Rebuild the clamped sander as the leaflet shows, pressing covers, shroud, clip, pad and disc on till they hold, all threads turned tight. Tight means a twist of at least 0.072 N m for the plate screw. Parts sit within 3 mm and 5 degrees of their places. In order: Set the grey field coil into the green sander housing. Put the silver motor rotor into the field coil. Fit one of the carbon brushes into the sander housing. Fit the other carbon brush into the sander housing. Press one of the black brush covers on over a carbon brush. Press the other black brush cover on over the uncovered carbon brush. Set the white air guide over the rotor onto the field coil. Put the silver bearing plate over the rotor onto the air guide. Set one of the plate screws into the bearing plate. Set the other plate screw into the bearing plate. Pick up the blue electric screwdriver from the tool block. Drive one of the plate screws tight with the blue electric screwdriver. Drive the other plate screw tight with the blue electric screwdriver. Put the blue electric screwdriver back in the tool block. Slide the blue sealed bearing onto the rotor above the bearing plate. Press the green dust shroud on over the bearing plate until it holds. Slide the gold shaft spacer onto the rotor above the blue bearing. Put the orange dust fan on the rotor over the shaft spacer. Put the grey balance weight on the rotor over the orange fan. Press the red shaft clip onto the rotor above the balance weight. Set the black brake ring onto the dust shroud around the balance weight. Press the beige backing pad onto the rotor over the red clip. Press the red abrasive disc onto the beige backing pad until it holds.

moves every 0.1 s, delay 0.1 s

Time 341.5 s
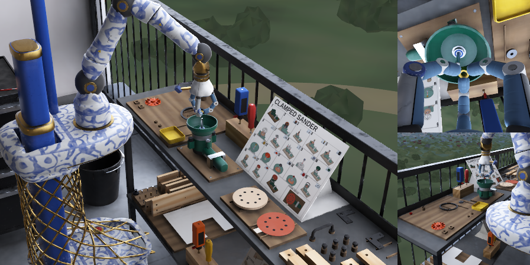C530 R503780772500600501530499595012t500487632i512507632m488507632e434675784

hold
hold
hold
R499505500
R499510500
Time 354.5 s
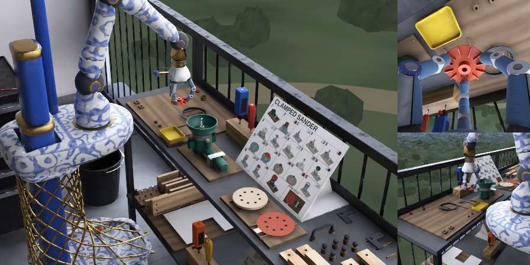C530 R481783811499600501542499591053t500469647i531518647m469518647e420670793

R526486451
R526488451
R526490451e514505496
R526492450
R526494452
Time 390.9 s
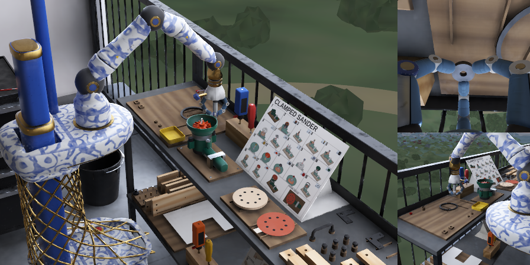C530 R515808821500600501497499600029t500477632i519511632m481511632e456695803

R482478482
R482478482
R482479482499500500500
R482479481
R482479480
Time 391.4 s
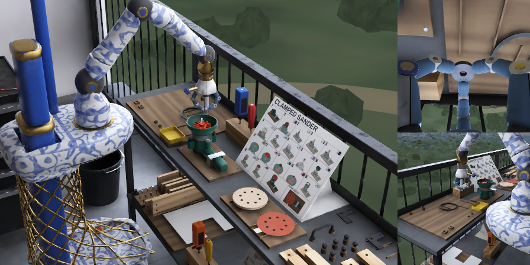C530 R506797812500600501497499600029t500477632i519511632m481510632e446684796

R484480479
R486481477
R488481474
R491481469
R494481463
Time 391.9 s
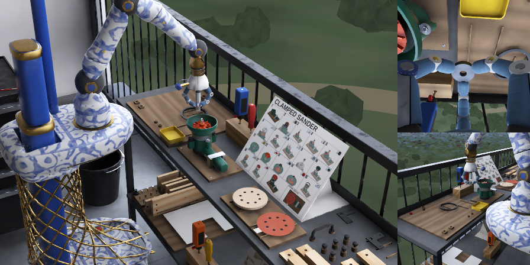C530 R498787800500600501497499600029t500477632i519511632m481510632e435676790

R501483456
R508487452
R512492454
R512496460
R509501471
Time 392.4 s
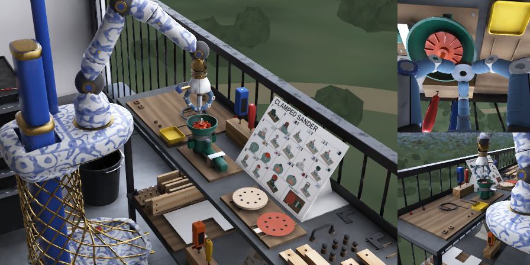C530 R501780777500600501497499600029t500477632i519511632m481510632e432674782

R506506481
R503505491
R501502497
hold
Ri497497498
hold
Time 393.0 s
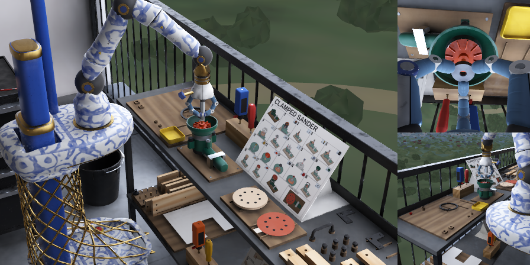C530 R503782770500600500497500600029t500477632i519511632m481510632e435675779

R500504501
R499509501499500499500
R499512500
R499513500
R500512500
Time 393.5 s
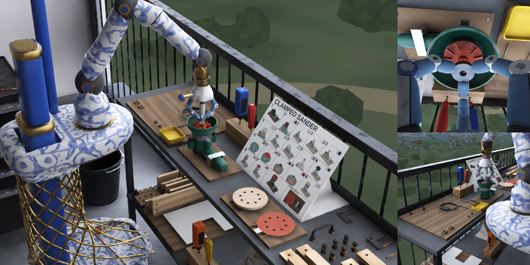C530 R503785770501600499497501600029t500477632i519510632m481510632e436676779

R500509500
R500505500
hold
hold
hold
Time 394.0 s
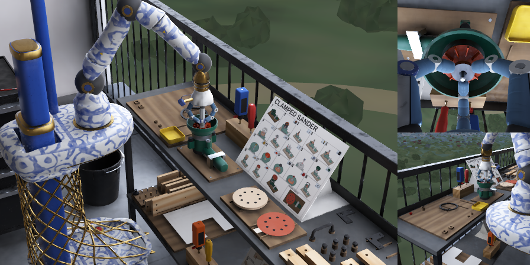C530 R503789770501600499497501600029t500477632i519510632m481510632e439677779

Rt500502499i498499499m502499499
Rt500500499i499500500m501500500
Rt500499500i501500500m499500500
Rt500498500i502501500m498501500
Rt500498500m498501500
Rt500497500i503501500m497501500
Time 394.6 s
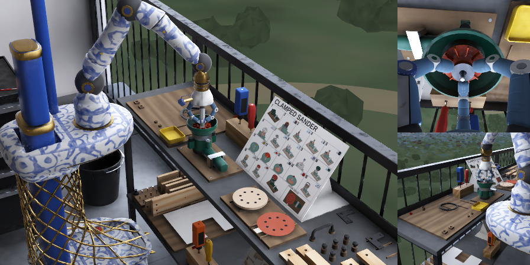C530 R503789770501600499497501600032t500475633i521511632m480511633e439677779

Rt500497500i503502500m496502500
Ri503502500m497502500
Ri502502500m498502500
hold
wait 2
R500496500
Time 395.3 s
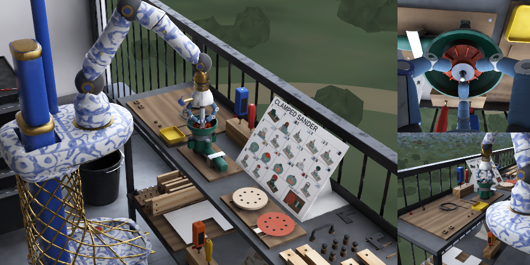C530 R503789770501600499497501600041t500472632i525514633m476514633e439677779

R500491500
R500484500
R500478500
R500480500
hold
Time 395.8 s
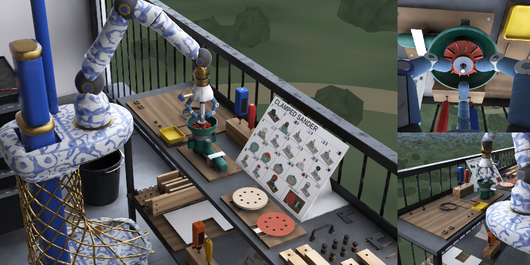C530 R503783770501600499497501600041t500472632i525514633m476514633e435675779

hold
hold
R499497516500499500500t500506500i495498500m505497500
R499496533500497500500
R499501547500495500500
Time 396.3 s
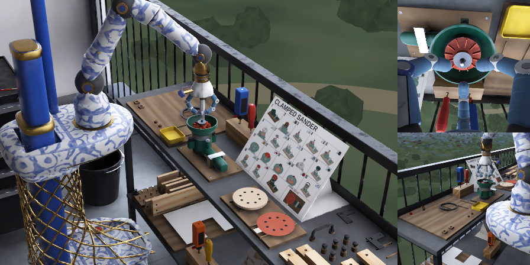C530 R503780772501600500496500600039t500473633i524514633m476514633e434675780

R499508553500494501500t500503500i496498500m504498500
R499512556500494501500t500499500i499499499m502499499
R499514556501495500500t500501499i496497498m504498498
R498514556501495500500t500499500i500499500m501500500e508507522
R498513556501494500500t500501499i497499499m503499499e508508524
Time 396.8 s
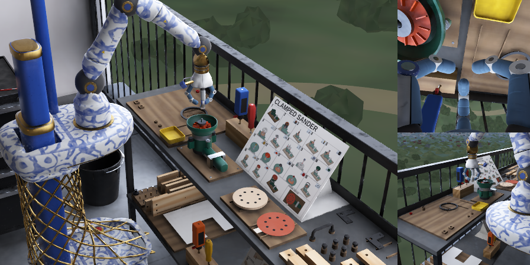C530 R502784799500600499487501599027t500478632i519511632m482510632e436676788

R499513556501494500500t500501501i500500501m499500501
R499514556501494500500t500501500i499500500m501499500
R499514556500494499500t500503499i496498498m503498498
R498513556500494499500t500501500i500500501m499501500
R498513556501495500500m498501501
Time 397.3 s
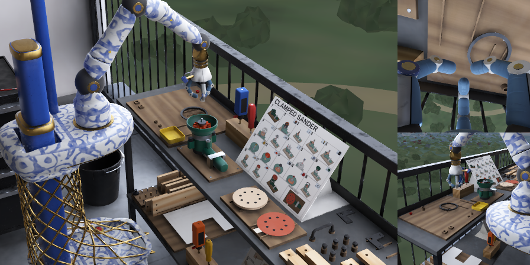C530 R501791829500600499476501597023t500479632i517510632m484509632e441682801

R498513556501495500500
R499514556501494500500
R498513556501494500500
R499513555501494499500
R499513555501494499500
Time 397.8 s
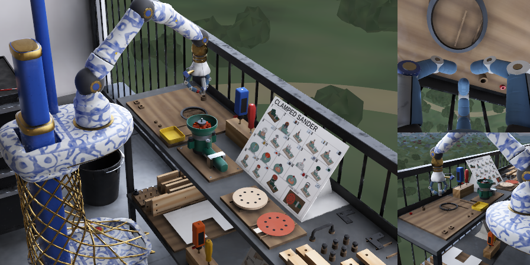C530 R500798859499600500466500594024t500480632i517510633m482510633e446693816

R498514556501494500500
R498514556501495500500
R499514555501495499500
R499513554501494499500
R499511546501495499500
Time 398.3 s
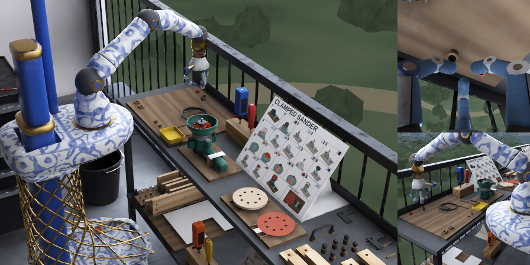C530 R499805888499600500457500590024t500480632i517510633m482510633e450711832

R499509534501497500500
R499504518501498500500
R500501506
hold
R501500500
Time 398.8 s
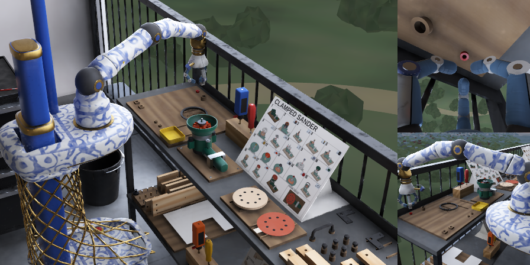C530 R498809903499600500452500588024t500480632i517510633m482510633e450726841

hold
hold
R499509499
R498519499
R498524499500500499500
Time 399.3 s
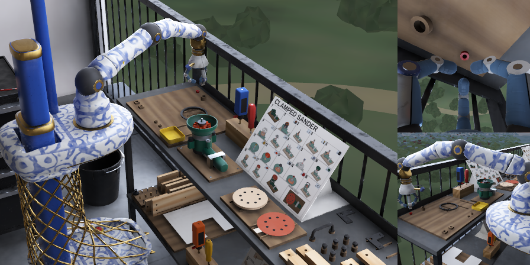C530 R498810903500600501452499588024t500480632i517510633m482510633e450726841

R499523499
R499518499
R500513500
R500507500
hold
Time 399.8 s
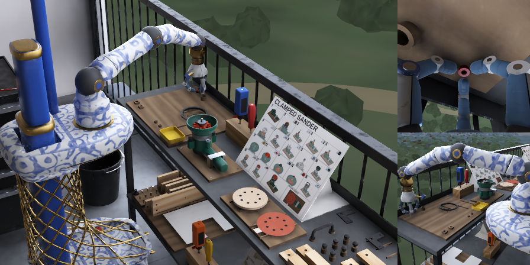C530 R498821902500600500452500588024t500480632i517510633m482510633e451731842

hold
Rt500505500i496498500m504498500
hold
hold
Rt500503501i497498501m504498501
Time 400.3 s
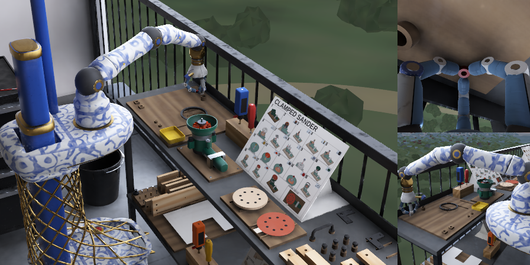C530 R498821902501600501452500588017t500484632i514508632m485508632e451731842

Rt500503501i497498501m504498501
Rt500499501i501500501
Rt500500498i498499498m502499498
Rt500501498i497498497m503498497
Rm502499498
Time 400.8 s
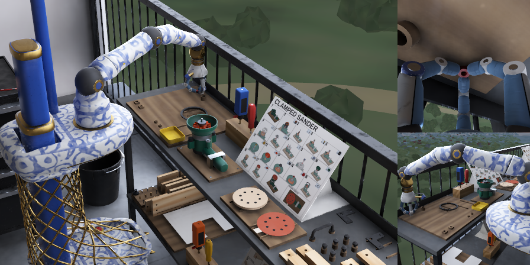C530 R498821903501600501452500588014t500485632i513507632m488507632e451730842

Ri497499499
hold
hold
R500494498
R500486495
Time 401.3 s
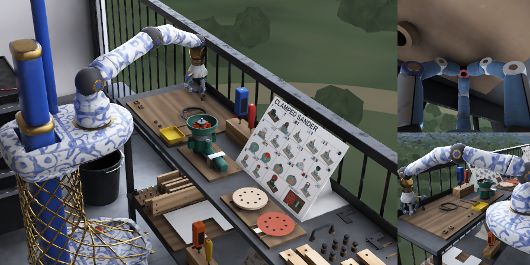C530 R498821902501600501452500588013t500485632i513507631m488507632e451731842

R500482490
R500484486
R501486482
R501486476
R501484466
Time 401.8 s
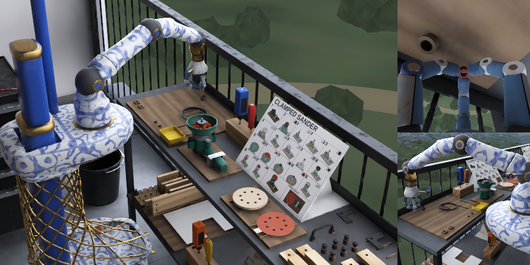C530 R498813896501600501452500588013t500485632i513507632m488507632e450720838

R502482456i498498499e497462476
R502482449e496462473
R502484447
R502485447
R502485447i497499498
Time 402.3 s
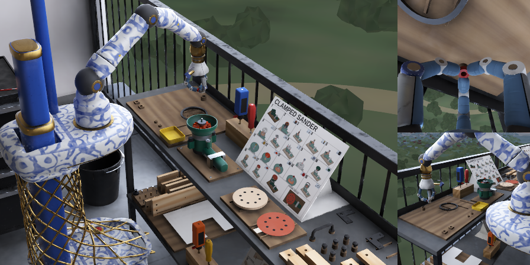C530 R499805871501600501452499588013t500485632i513507632m488507632e449701825

R502485447
R502486447
R502486447
R502485447
R502485447
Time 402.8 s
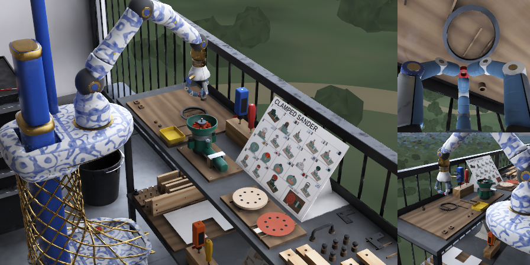C530 R500797844501600501452500588013t500485632i513507632m488507632e446688808

R502485447
R502486447
R502486447
R502486447
R501485447
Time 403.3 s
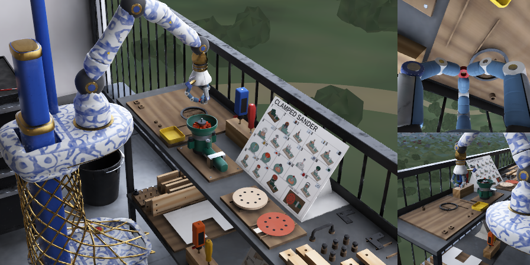C530 R501790816501600501452500588013t500485632i513507632m488507632e440679794

R501485447
R501486447
R502486447
R502486448
R502487451
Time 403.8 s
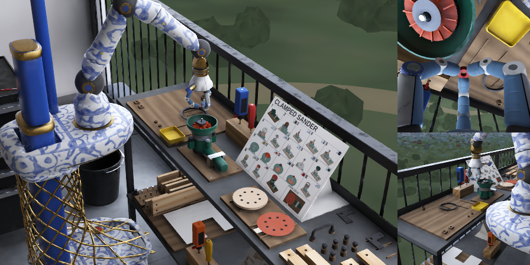C530 R502782788501600501452500588013t500485632i513507632m488507632e435675782

R502491456
R501497467
R501503479
R501504490
R500502497
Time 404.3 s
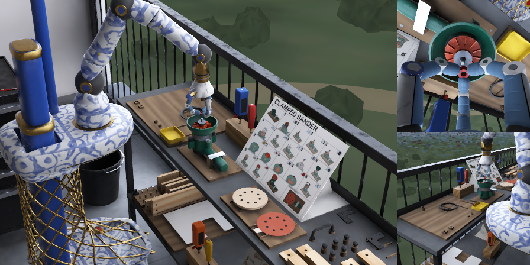C530 R503780770501600501452500588013t500485632i513507632m488507632e434675776

hold
hold
R500503500501500501500i498498499m501498499
R500507499501500502500
R500508499
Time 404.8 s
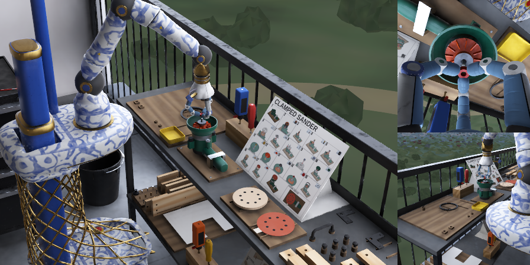C530 R503781770500600501452499588013t500485632i513507632m487506632e434675776

R500507500
R500506500
R500507500
R499507500e504502503
R499506500
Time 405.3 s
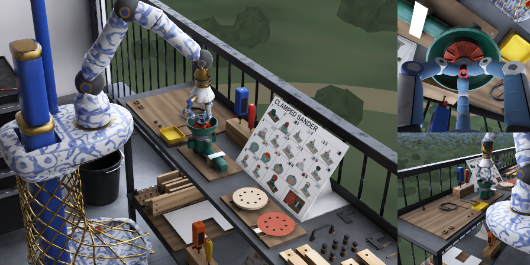C530 R503785770499600502452498588013t500485632i513507632m487506632e437676775

R500504500
Rm501500499
Rt500501500
hold
hold
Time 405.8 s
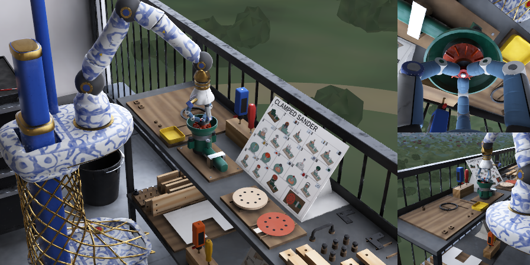C530 R503787770500600501452499588014t500485632i513507632m487507632e438677776

Rt500501500i499500500m501500500
Rt500500499i501500500m499500500
Rt500499499i501501500m499501500
Rt500498500i502501500m498501500
Rt500497500i503501500m497501500
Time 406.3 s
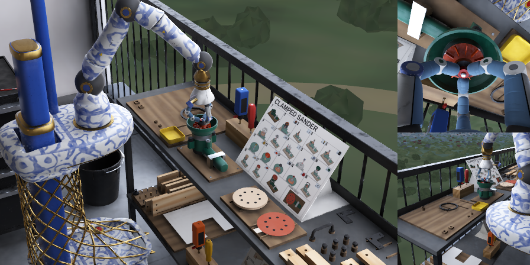C530 R503787770500600501452499588016t500484632i514507632m486507632e438677776

Rt500497500i503501500m497502500
Rt500497500i503502500
hold
Rm499501501
R500499500
R500495500
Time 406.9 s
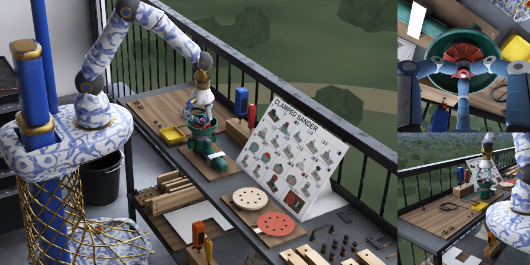C530 R503787770500600501452499588024t500480632i517510632m483509632e438677776

R500490500m500501500
R500486500t500500501
R500485500
R500490500
hold
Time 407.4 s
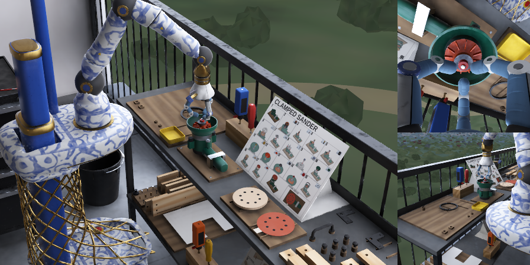C530 R503781770500600501452499588024t500480633i517510632m483510633e435675776

hold
hold
Rt500505499i496498500m504497500
hold
Rt500505500m504497500
Rt500504500i496498500m504498500
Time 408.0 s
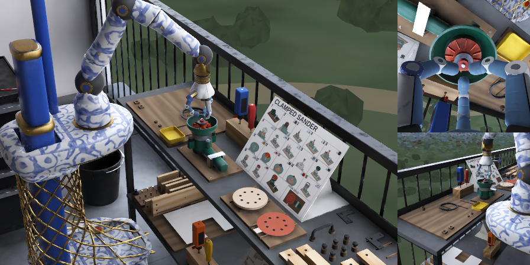C530 R503781770500600501452499588017t500484632i515508632m486508633e435675776

Ri496498500m504498500
Rt500504500i496498500m504498500
Rt500506496i492496494m509495494
Rt500501500i499499500m501499500
Rt500505497i492496495m508496494
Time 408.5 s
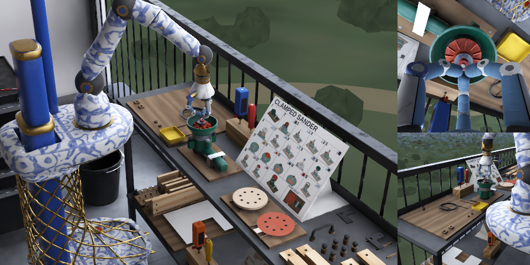C530 R503781770500600501452499588002t500491631i508505630m493504630e435675776

Rt500510493i486492489m514492488
R500503500t500499502i502501502m498502502
R500509500
R500513500499500500500
R500512500
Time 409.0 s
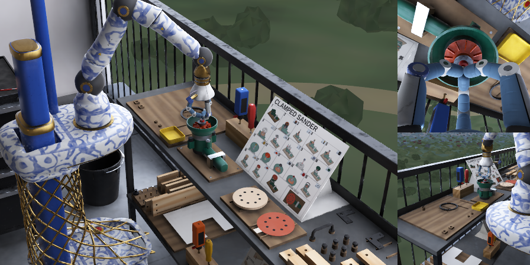C530 R503783770499600501452499588003t500490632i508505631m492505632e436676776

R500510500
R500510500
R500511500t500498501m499500501
R499510500500500501500t500498502i501500502m499500502
R499506500t500501501i498499500m502498500
R500499500t500502500i497499499m503498499
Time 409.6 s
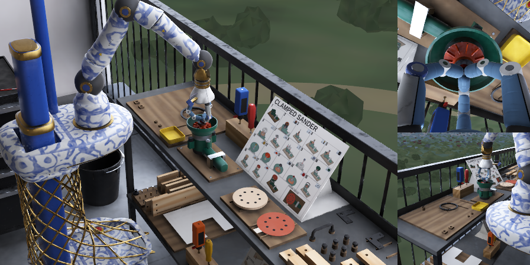C530 R503786770500600501452500588004t500490630i509505630m492505630e438677776

R500492500
R500485500
R499485500t500502499i497498498m503498498
R500492500t500498502i502501502m498501502
hold
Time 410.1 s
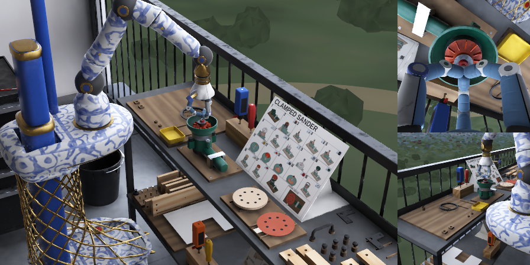C530 R503781770499600501452499588001t500492631i508504630m493504630e435675777

hold
hold
R495489511t500498500i501501501m498501501
R490480524500499500500t500493500i506503500m494504500
R485484539500498500500t500488500i510506500m489506500
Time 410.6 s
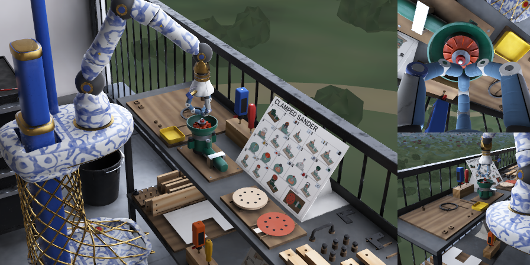C530 R502778773499600501452499588007t500489633i510506632m490505632e434675777

R482496549501497500500t500484501i514508500m486508500
R482505554501496500500t500483502i516509503m484509503
R483509555501495501500t500485507i517510510m483510510
R488515554501493501500t500484513i517510514m483510514
R492519554501491501500t500484511i516510511m484510511
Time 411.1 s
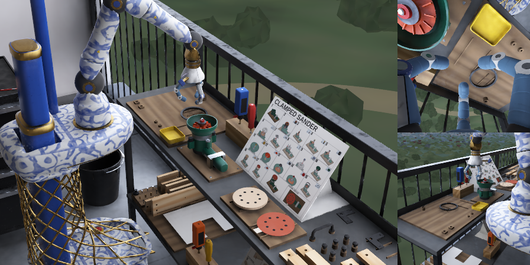C530 R493778799499600501446499584055t500465638i531518639m469518639e426671784

R496522553502490500500t500483506i515509505m485509505
R500524552502489500500t500483501i515509501m485509501
R503527551502489500500t500481500i516509500m484509500
R505529550502488500500t500480500i516509500m484509500
R504532547502488500500t500484500i513507500m487507500
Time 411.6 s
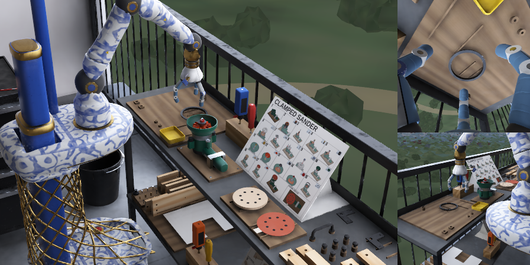C530 R492791826498600502431497572111t500437647i555532647m445532647e436677793

R504534543502489500500
R503533532502492500500
R502529520501495499500
R501517509
hold
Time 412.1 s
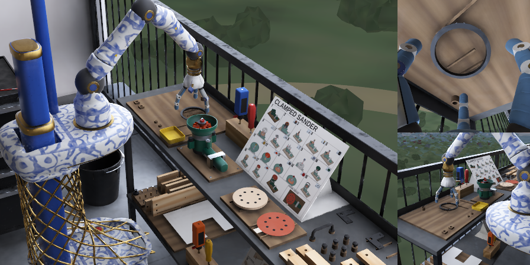C530 R493807844497600503421496561135t500425647i565538647m435538647e449688803

R500500500501500500500
hold
hold
R502511498
R504522496501500499500
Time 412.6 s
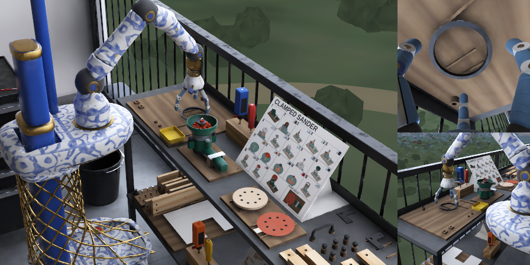C530 R493808844497600504421495561135t500425647i565538647m435538647e449689804

R503524497
R500517499
R499509500
R500503500500500500500
hold
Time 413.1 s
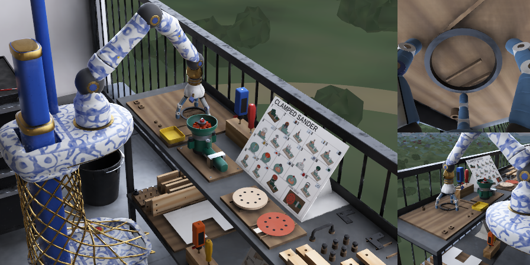C530 R494817843498600505421495561135t500425647i565538647m435538647e454694805

hold
R500500500
R500502500
hold
R500500500
Rt500501500
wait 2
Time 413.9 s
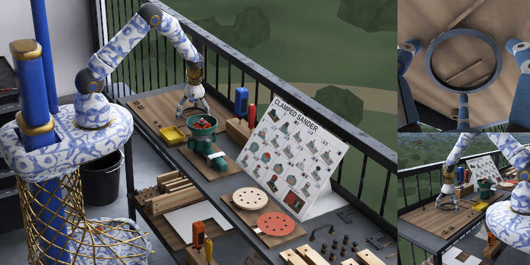C530 R494817843498600505421495561135t500425647i565538647m435538647e454694806

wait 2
Rt500502500i499500500m501500500
Rt500505500i496498500m504498500
hold
Rt500504500i497498499
Rt500503500i497498499m503498499
Ri496498500m503498500
Rt500503500i495497500m504498499
Rt500503500i495497500m504497500
Rt500504500i495497500m504497500
